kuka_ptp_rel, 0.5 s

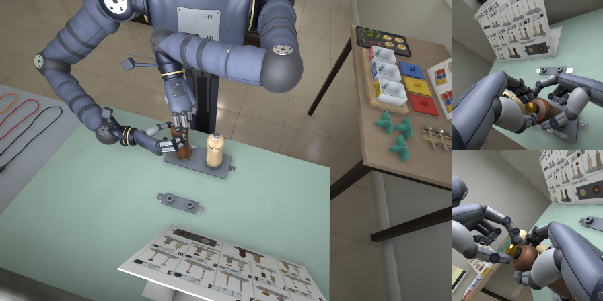R joints 17 55 -52 111 154 -38 -21, 348 -57 150, -50 86 0, 86 50 1, 47, tips 15 14 124, 24 75 125, 6 76 125, -10 43 56, -22 41 51. L joints 96 -4 -97 120 71 -111 146, 346 -55 188, 0 -1 -100, -91 -42 1, 24, tips 15 -27 125, 24 -66 125, 6 -66 125, -10 -40 66, -21 -39 59. Torso joints 765. Base. Camera 788 42 711, -55 8 -83, 1 100 9

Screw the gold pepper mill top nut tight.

R: PTP_REL {A1 -0.05, A2 0.19, A3 0.11, A4 0.21, A5 0.11, A6 0.01, A7 0.02}
R: GRIP(31.6)
L: PTP_REL {A1 0.55, A2 -3.00, A3 -0.08, A4 -5.09, A5 7.08, A6 -2.56, A7 10.80}
L: GRIP(23.8)
SET_torso({t1 -1.2})
